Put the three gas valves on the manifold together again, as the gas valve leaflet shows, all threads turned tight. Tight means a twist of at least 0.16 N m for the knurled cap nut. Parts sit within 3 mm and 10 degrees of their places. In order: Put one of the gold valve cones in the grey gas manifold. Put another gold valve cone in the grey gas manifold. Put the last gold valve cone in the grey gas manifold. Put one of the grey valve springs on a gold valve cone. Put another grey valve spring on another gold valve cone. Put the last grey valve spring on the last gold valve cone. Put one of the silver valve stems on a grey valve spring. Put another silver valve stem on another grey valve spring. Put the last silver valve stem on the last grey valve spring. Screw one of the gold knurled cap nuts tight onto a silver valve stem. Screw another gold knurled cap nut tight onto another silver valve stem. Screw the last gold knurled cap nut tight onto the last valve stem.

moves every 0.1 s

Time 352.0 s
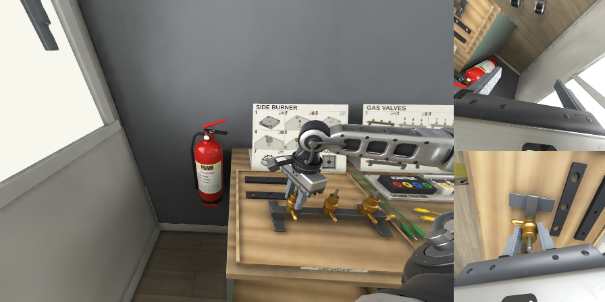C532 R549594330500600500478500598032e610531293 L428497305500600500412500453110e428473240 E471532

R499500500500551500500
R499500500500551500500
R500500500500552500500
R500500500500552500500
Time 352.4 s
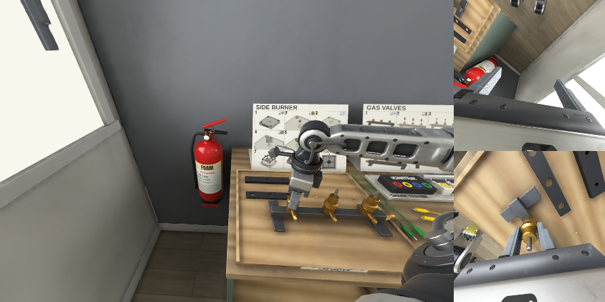C532 R549594330500600500554500584032e610531293 L428497305500600500412500453110e428473240 E471532

R499500500500551500500
R499500500500551500500
R499500500500551500500
R499500500500552500500
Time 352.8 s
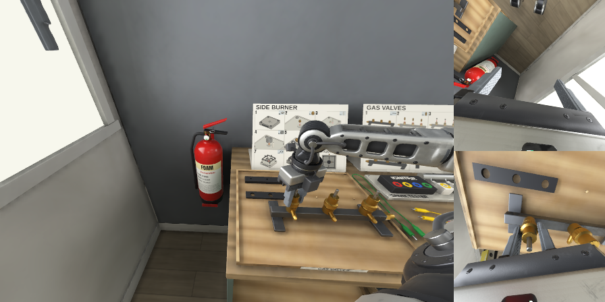C532 R549594330500600500598500522032e610531293 L428497305500600500412500453110e428473240 E471532

R500500500500552500500
R500500500500550500500
R499500500500546500500
R499500500500542500500
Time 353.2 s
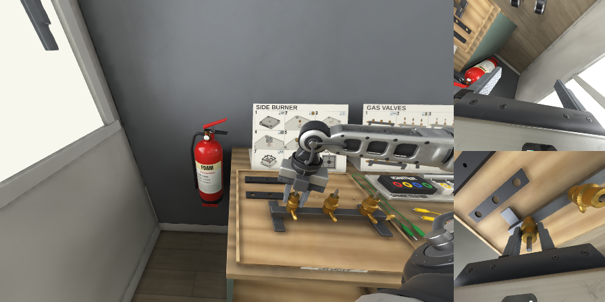C532 R549594330500600500587500451032e610531292 L428497305500600500412500453110e428473240 E471532

R499500500500540500500
R500500500500540500500
R500500500500540500500
R500500500500541500500
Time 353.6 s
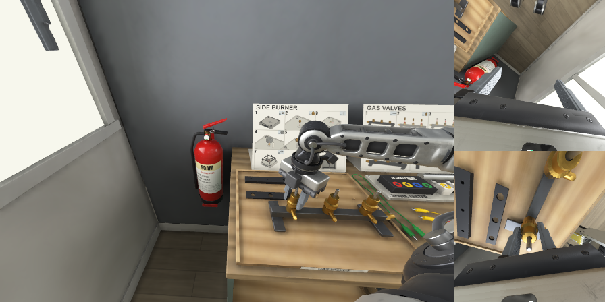C532 R549594330500600500545500411034e610531293 L428497305500600500412500453110e428473240 E471532

R500500500500541500500
R500500500500539500500
R500500500500532500500
R500500500500523500500
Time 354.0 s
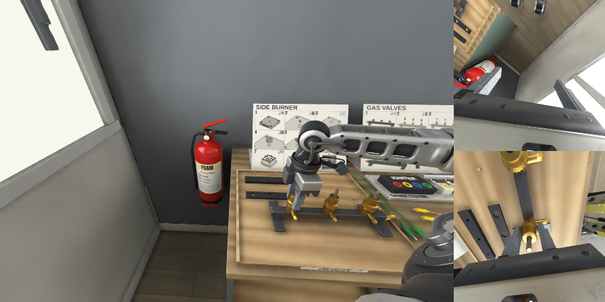C532 R549594330500600500496500400034e610531293 L428497305500600500412500453110e428473240 E471532

R500500500500512500500
R500500500500504500500
hold
hold
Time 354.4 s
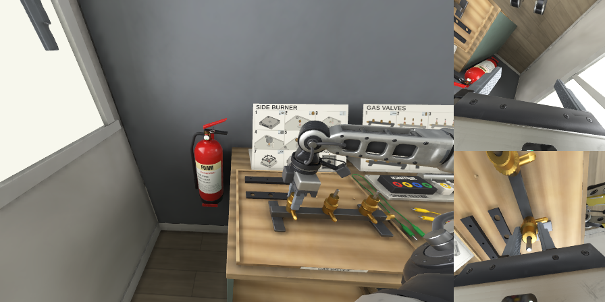C532 R549594330500600500489500401033e610531293 L428497305500600500412500453110e428473240 E471532

R500500500500500500514
hold
hold
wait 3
R500493500500495500500
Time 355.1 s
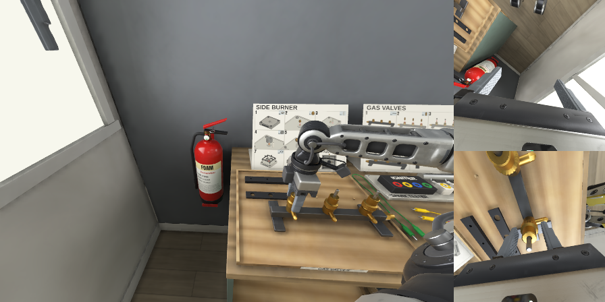C532 R549594330500600500489500401047e610531293 L428497305500600500412500453110e428473240 E471532

R500484500500489500500
R500473500500487500500
R500463498500487500523
R500456493500487500500e501498499
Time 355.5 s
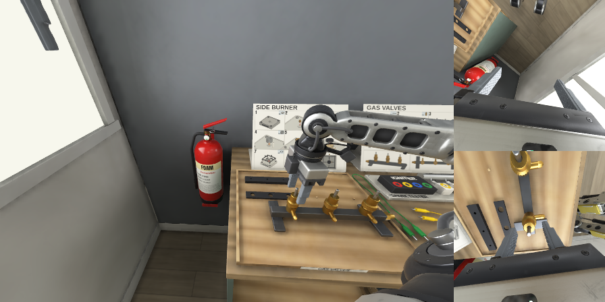C532 R549582329500600500507500400067e611529292 L428497305500600500412500453110e428473240 E471532

R500454487500487500500e501500499
R499460481500487500500
R499467478500487500500
R499476481500487500500
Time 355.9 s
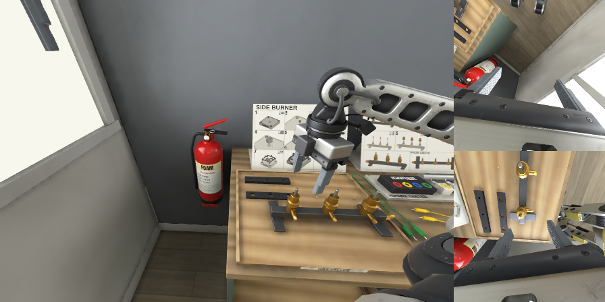C532 R549564322500600501527501404070e611528291 L428497305500600500412500453110e428473240 E471532

R499485487500488500500
R500493494499493500500
hold
hold
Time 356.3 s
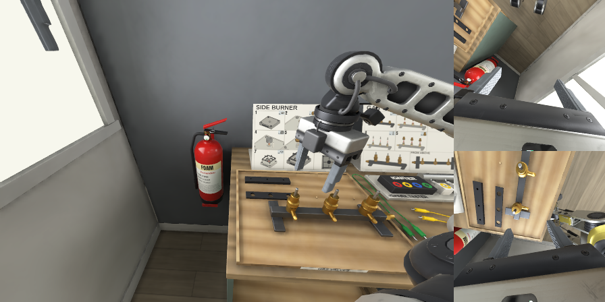C532 R548560318500600500538500407070e611528291 L428497305500600500412500453110e428473240 E471532

hold
hold
hold
hold
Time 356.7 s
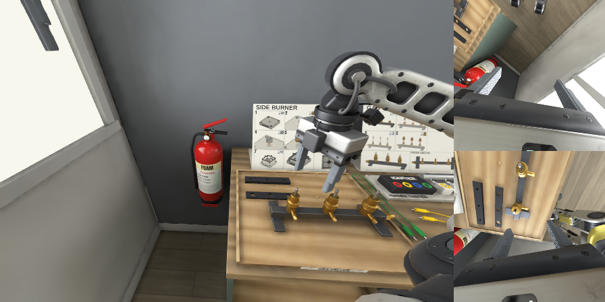C532 R548560318500600500537500407070e611528291 L428497305500600500412500453110e428473240 E471532

hold
hold
hold
